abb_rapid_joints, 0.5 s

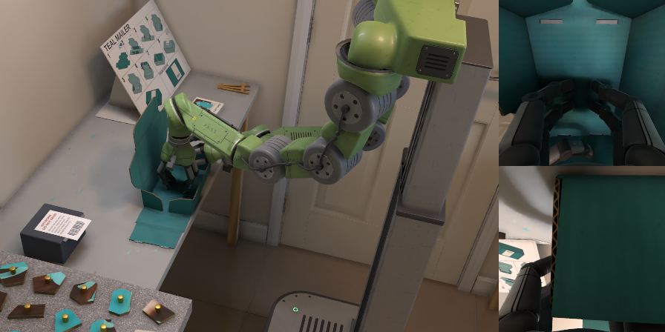R joints -23 -20 16 94 -31 -37 -39, 558 -88 58, 92 2 -40, -4 100 -5, 3, tips 18 -17 144, 18 3 143, -18 -3 139, -18 -13 145. L joints -23 12 35 50 39 -118 -116, 534 9 18, 3 0 -100, 100 3 3, 23, tips 18 19 146, 18 -20 147, -18 -20 147, -18 19 146. Torso joints 732. Base. Camera 62 1290 1135, 16 -78 -61, -96 -26 7
T_ROB_R: MoveAbsJ [-23.0,-19.9,16.2,94.1,-30.6,-37.3,-39.2], vmax, fine, tool0;
T_ROB_R: g_MoveTo 3.1;
T_ROB_R: Set_thumb [17.5,-16.5,144.3];
T_ROB_R: Set_index [18.4,2.5,142.7];
T_ROB_R: Set_middle [-18.4,-3.4,139.5];
T_ROB_R: Set_ring [-18.4,-12.7,145.0];
T_ROB_L: MoveAbsJ [-22.5,11.8,35.4,49.8,39.3,-117.9,-115.8], vmax, fine, tool0;
T_ROB_L: g_MoveTo 22.8;
T_ROB_L: Set_thumb [18.4,19.0,146.3];
T_ROB_L: Set_index [18.4,-19.8,146.9];
T_ROB_L: Set_middle [-18.4,-19.9,146.9];
T_ROB_L: Set_ring [-18.4,18.9,146.4];
Set_torso [731.7];
Set_base [0.0,0.0,0.0];

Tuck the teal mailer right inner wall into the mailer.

T_ROB_R: MoveAbsJ [-20.8,-19.7,15.3,91.6,-26.4,-33.6,-41.6], vmax, fine, tool0;
T_ROB_R: g_MoveTo 0.0;
T_ROB_R: Set_thumb [18.7,-9.8,142.9];
T_ROB_R: Set_index [18.4,-3.0,140.8];
T_ROB_R: Set_middle [-18.4,-0.1,141.8];
T_ROB_R: Set_ring [-18.4,-3.9,141.4];
T_ROB_L: MoveAbsJ [-22.5,11.6,34.0,49.6,38.5,-116.2,-116.8], vmax, fine, tool0;
T_ROB_L: g_MoveTo 45.2;
T_ROB_L: Set_thumb [18.4,19.2,146.3];
T_ROB_L: Set_index [18.4,-41.7,150.9];
T_ROB_L: Set_middle [-18.4,-35.0,150.0];
T_ROB_L: Set_ring [-18.4,19.4,147.2];
Set_torso [729.3];
Set_base [0.1,0.0,0.0];
